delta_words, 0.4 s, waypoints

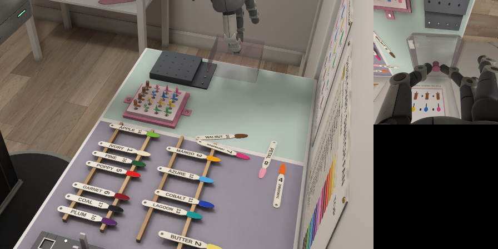R 144 594 957, 23 97 -2, 25 -4 97, 18, tips 0 -21 176, 30 105 172, 0 20 178, -30 105 172. Base. Camera 739, 2 68 73, 100 -3 0

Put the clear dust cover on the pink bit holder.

R left 91 near 41 cw 1 tipleft 1 close 15t500505498i500490505m500492498r500496502
